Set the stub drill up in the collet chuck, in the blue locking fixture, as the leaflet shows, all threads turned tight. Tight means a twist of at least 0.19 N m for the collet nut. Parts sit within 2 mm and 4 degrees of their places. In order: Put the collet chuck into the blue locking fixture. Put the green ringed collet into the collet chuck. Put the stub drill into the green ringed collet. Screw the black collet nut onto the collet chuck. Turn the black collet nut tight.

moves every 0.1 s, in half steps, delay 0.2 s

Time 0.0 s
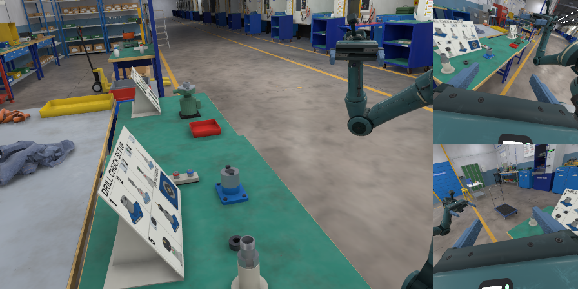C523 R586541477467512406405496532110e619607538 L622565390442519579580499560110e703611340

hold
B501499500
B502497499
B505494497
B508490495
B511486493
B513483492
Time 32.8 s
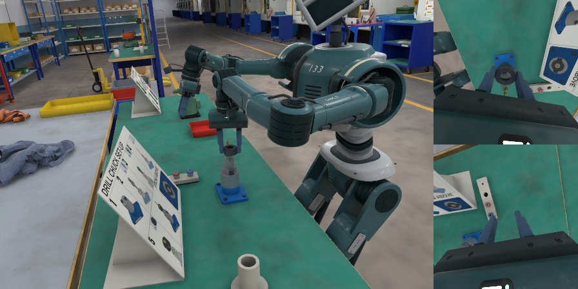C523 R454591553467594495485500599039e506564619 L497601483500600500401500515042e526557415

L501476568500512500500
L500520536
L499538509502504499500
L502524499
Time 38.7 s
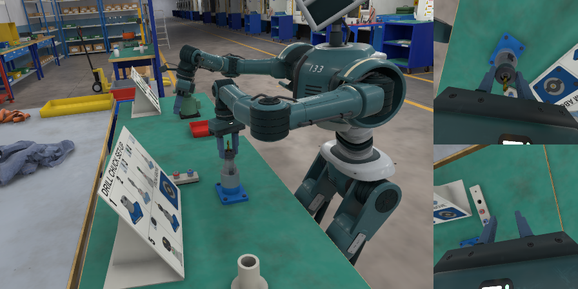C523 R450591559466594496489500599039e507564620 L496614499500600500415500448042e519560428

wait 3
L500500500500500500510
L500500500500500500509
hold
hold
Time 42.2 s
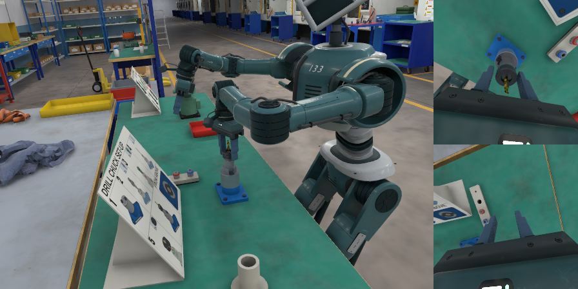C523 R450591559466594496489500599039e507564620 L496614499500600500434500575051e519562427

hold
hold
L500500500500500500460
L500500500500500500460
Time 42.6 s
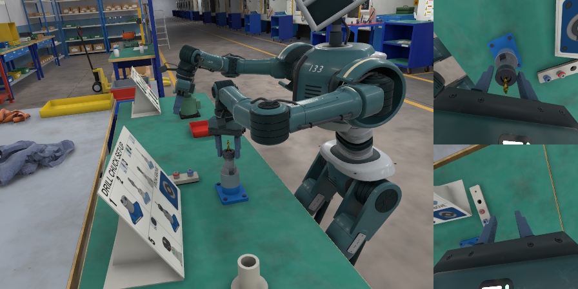C523 R450591559466594496489500599039e507564620 L496614499501600500408500539051e519562428

L500500500500500500460
L500500500500500500460
L502500499500504500490
L502500499500538500490
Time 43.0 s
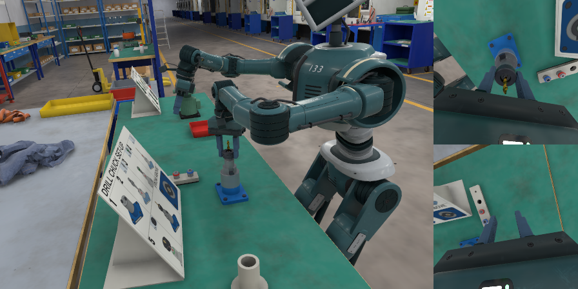C523 R450591559466594496489500599039e507564620 L496614499501600500408500539042e519562428

L502500499500580500490
L502500499500606500500
L502500499500612500500
L502500499500614500500
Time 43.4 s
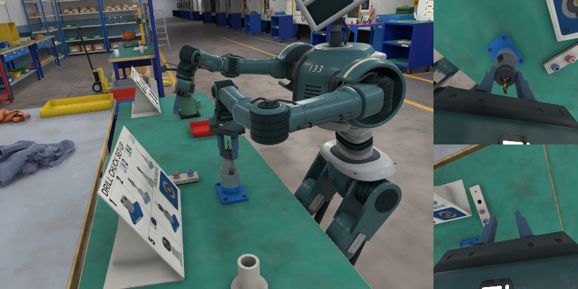C523 R450591559466594496489500599039e507564620 L496614499500600500429500570042e519562428

L502500499502614499500
L502500499502614499500
L502500499502614499500
L502500499500614500500e499492503
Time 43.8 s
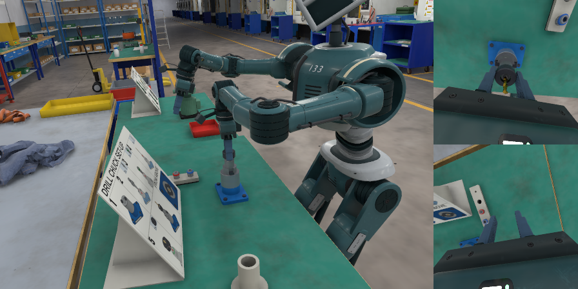C523 R450591559466594496489500599039e507564620 L496614499500600500502500600042e519562428

L501500497500614500500
L501500497501614497500
L501500497499614498500
L501500497499614498500
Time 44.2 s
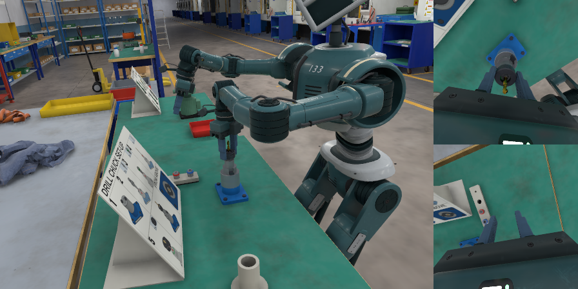C523 R450591559466594496489500599039e507564620 L496614499499600500568500573042e519561428

L501500497501614497500
L501500497501612497500
L501500497499612498500
L501500497499614498500
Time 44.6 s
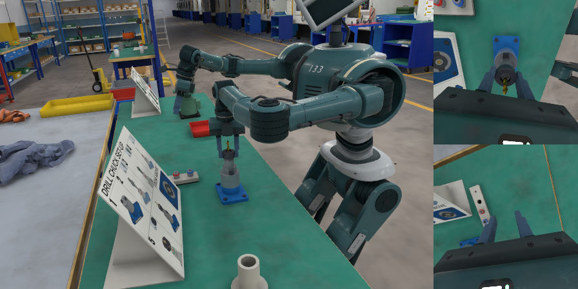C523 R450591559466594496489500599039e507564620 L496614499500600500599500490042e519561428

L501500497499614498500
L501500497499614498500
L501500497499614498500
L501500497499612498500
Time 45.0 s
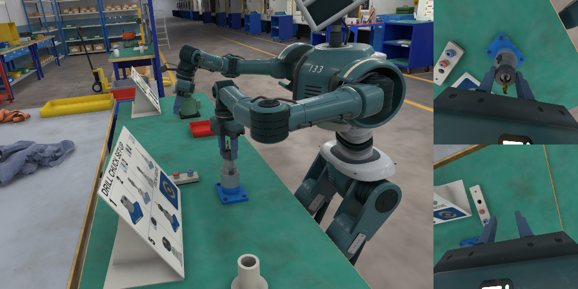C523 R450591559466594496489500599039e507564620 L496615499499600500561501421042e519562428

L501500497499612498500
L501500497500612500500
L501500497500614500500
L499500498500614500500
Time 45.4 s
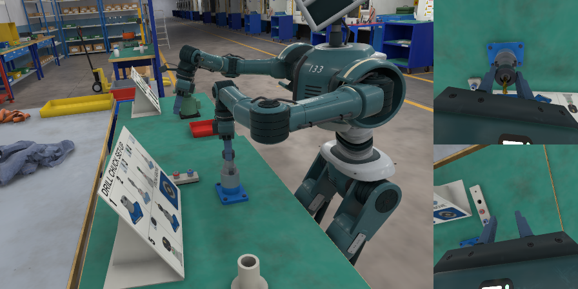C523 R450591559466594496489500599039e507564620 L496615499500600501483501401042e519562427

L499500498500610500500
L500500500500574500500
L500500500498532501500
hold
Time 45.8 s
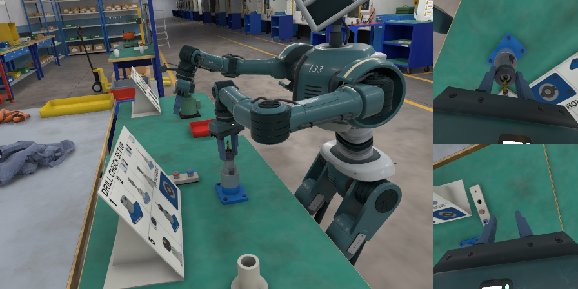C523 R450591559466594496489500599039e507564620 L496615499500600501418501443042e519562427

hold
L500500500500500500510
L500500500500500500509
hold
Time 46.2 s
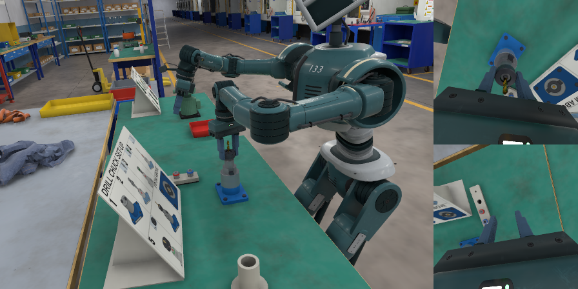C523 R450591559466594496489500599039e507564620 L496615499500600500415500448042e519562428

hold
L500500500499482498500e499492503
L500500500499440498500
L500500500500406500500
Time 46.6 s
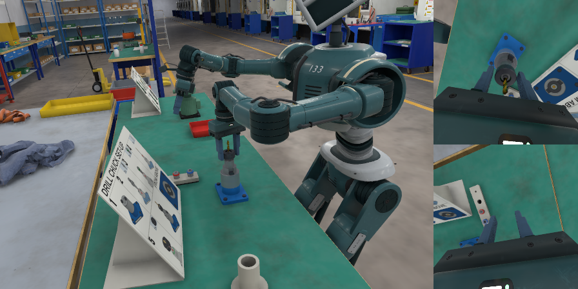C523 R450591559466594496489500599039e507564620 L496615499500600500415500447051e519562427

L500500500500392500500
L500500500498388501500
L500500500498386501500
L500500500500388500500
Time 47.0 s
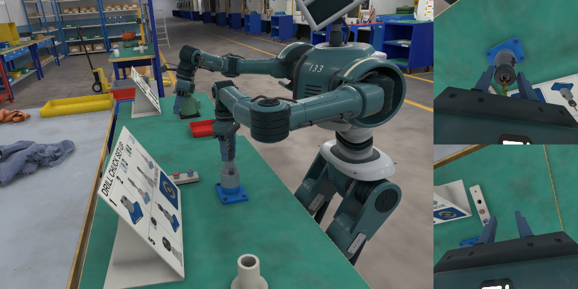C523 R450591559466594496489500599039e507564621 L496615499500600500466500406051e519561427

L500500500500388500500
L500500500500388500500
L500500500500388500500
L500500500500388500500
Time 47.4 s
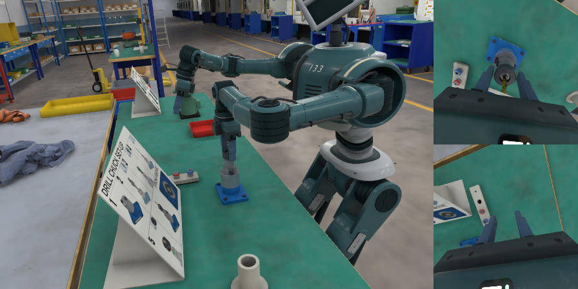C523 R450591559466594496489500599039e507564621 L496615499500600500546500411051e519561428

L500500500498388501500
L500500500497388499500
L500500500500388500500e499494503
L500500500500388500500
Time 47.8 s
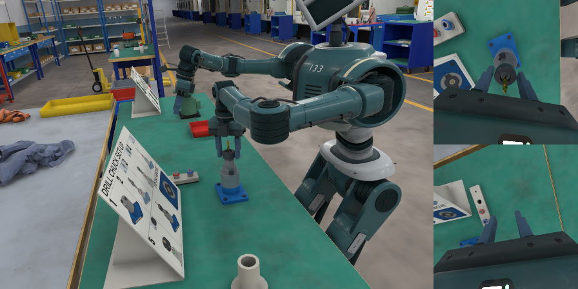C523 R450591559466594496489500599039e507564621 L496615499500600500596500473051e519562428

L500500500500388500500
L500498500500386500500
L500500500500388500500
L500500500498390501500
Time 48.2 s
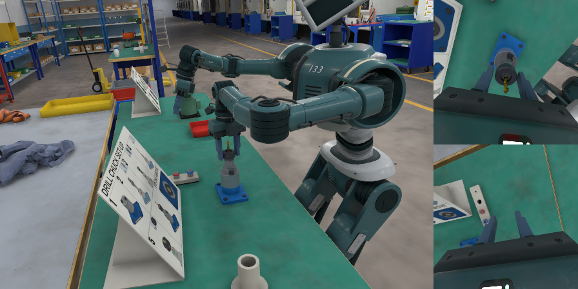C523 R450591559466594496489500599039e507564620 L496615499500600500585500552051e519561428

L500500500498388501500
L500500500500386500500
L500500500500388500500
L500500500499388498500
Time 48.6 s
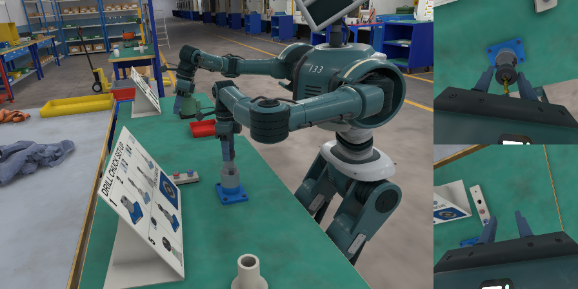C523 R450591559466594496489500599039e507564620 L496615499500600500520500598051e519562428

L500500500499388498500
L500500500498388501500
L500500500498388501500
L500500500500404500500
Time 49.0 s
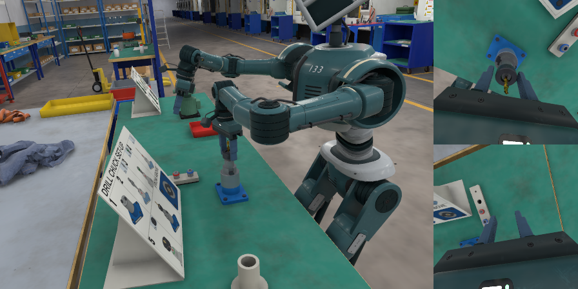C523 R450591559466594496489500599039e507564620 L496615499500600500442500582051e519562428

L500500500500446500500
hold
L500500500
L500500500500500500460
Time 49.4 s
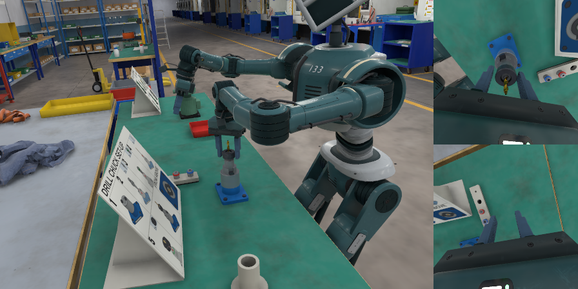C523 R450591559466594496489500599039e507564620 L496615499500600500408500540051e519562427

L500500500500500500460
L500500500500500500460
L502500499499500498490
L502500499500518500490
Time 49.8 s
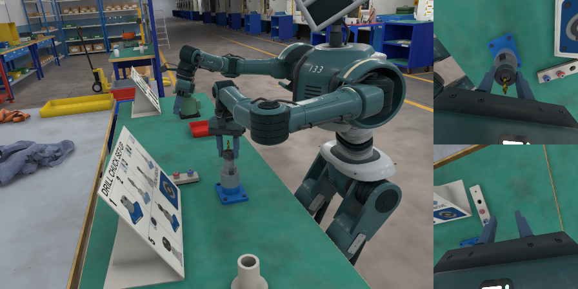C523 R450591559466594496489500599039e507564620 L496615499500600500408500539042e519562428

L502500499500560500490
L502500499500596500500
L502502499500610500500
L502502499502614499500
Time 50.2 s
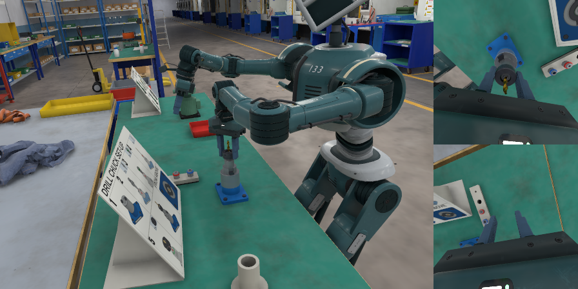C523 R450591559466594496489500599039e507564620 L496615499500600500417500556041e519562428

L502502499501614497500
L502502499499614498500
L502502499500614500500e500494500
L501502497502614499500
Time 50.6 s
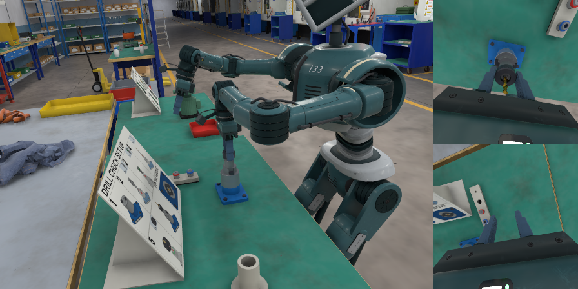C523 R450591559466594496489500599039e507564620 L496615499500600500493500600041e519562428

L501502497502614499500
L501502497500614500500
L501502497499614498500
L501502497499612498500
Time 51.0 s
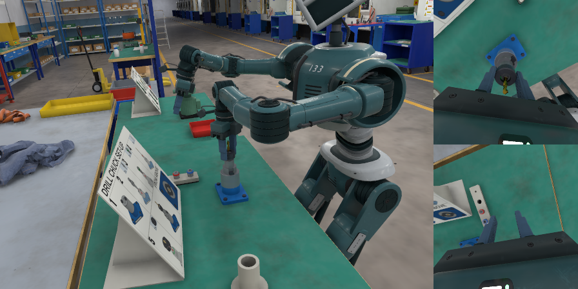C523 R450591559466594496489500599039e507564620 L496615499500600500568500573041e519562428

L501502497499612498500
L501502497500614500500
L501502497499614498500
L501502497499614498500
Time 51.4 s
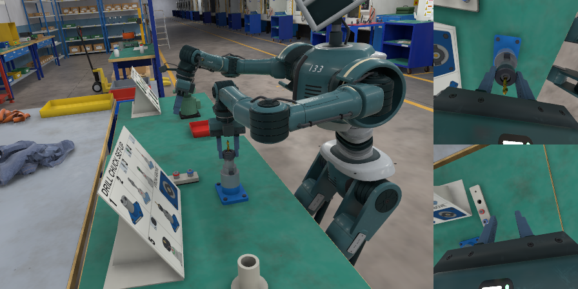C523 R450591559466594496489500599039e507564620 L496615499500600500600500500041e519562428

L501502497499614498500
L501502497499612498500
L501502497499612498500
L501502497499614498500
